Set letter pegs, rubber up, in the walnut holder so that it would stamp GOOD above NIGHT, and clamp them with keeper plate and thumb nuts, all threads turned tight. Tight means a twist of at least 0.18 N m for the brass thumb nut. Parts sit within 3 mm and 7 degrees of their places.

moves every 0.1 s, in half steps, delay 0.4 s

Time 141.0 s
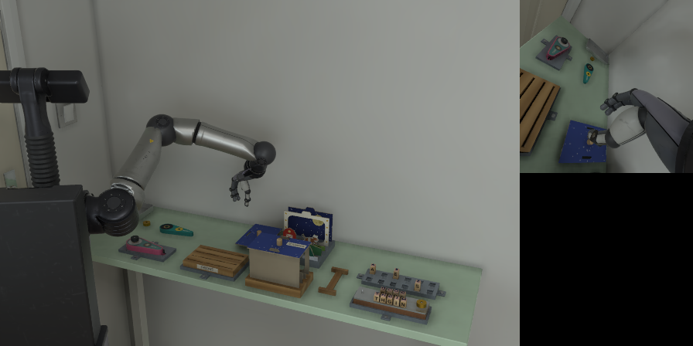C521 R481684668500600501436500577039t513514604i520565605m505565605r492534555e430622648

R373498571500458500500e429488496
R373498571500456500500e436492493
R373498571500456502500e439500496
R373498571500458502500e450498493
R373498571500458500500e458498495
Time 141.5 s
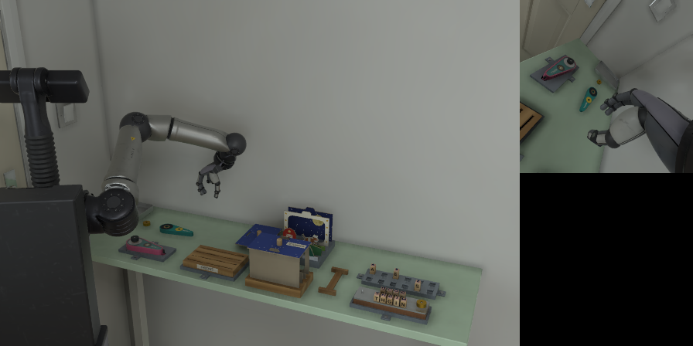C521 R458684681500600500418500557039t513514604i520565605m505565605r492534555e411621652

R373498571502458500500e471496493
R373496571502458500500e475506500
R373498571502458500500e480516508
R375506570500458500500e489524514
R380520567502460500500e495536521
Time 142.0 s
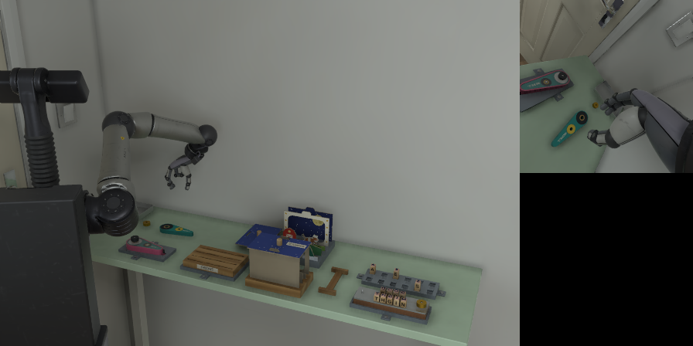C521 R430685698500600500404500526039t513514604i520565605m505565605r492534555e399620651

R404548552502470500500
R432578538502478502500
R463608520
R482628508
R494632501
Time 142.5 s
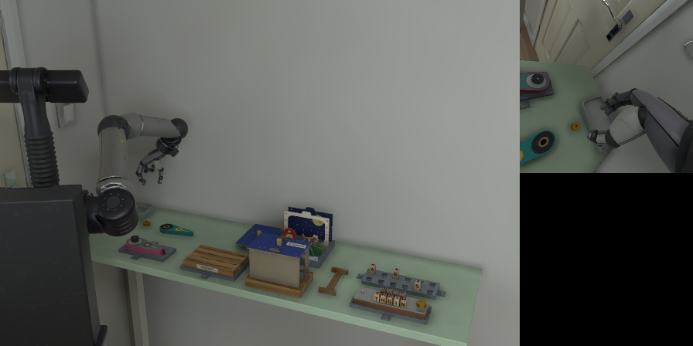C521 R405686713501600500400501497039t513514604i520565605m505565605r492534555e395624653

R498626498
R498600498
R500572498
R498540498
hold
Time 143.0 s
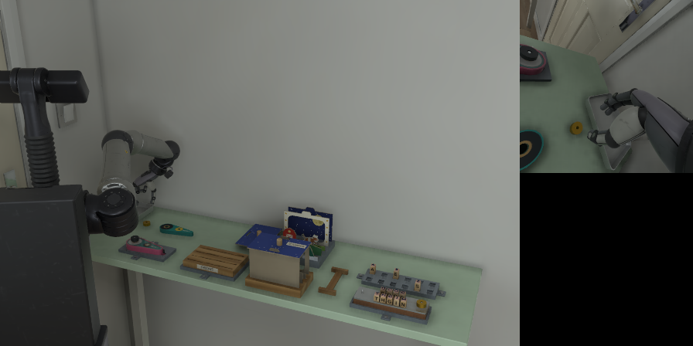C521 R398709716500600500401499490039t513514604i520565605m505565605r492534555e395637659

hold
hold
hold
hold
hold
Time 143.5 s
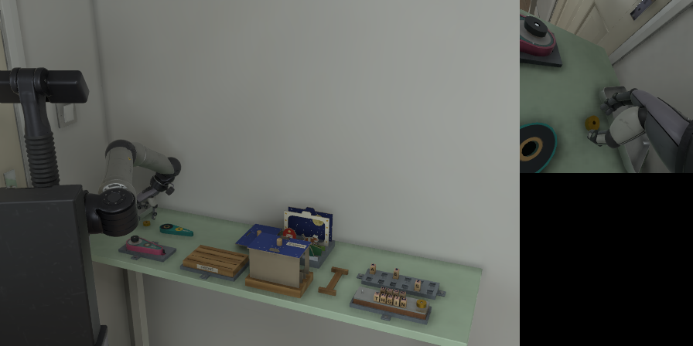C521 R398722716500600500401500490039t513514604i520565605m505565605r492534555e396645661

R498496498
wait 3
R500508498
R500518498
R500526498
R500526500
R500518498
hold
hold
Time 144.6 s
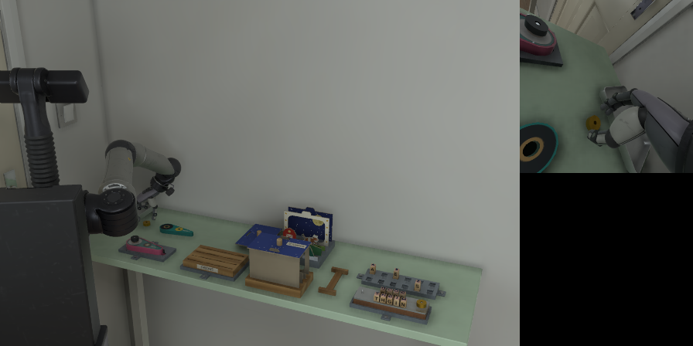C521 R398722716500600500401500490039t513514604i520565605m505565605r492534555e396645662

hold
hold
Rt500505500i500495500m500496500
hold
Ri500495500m500496500
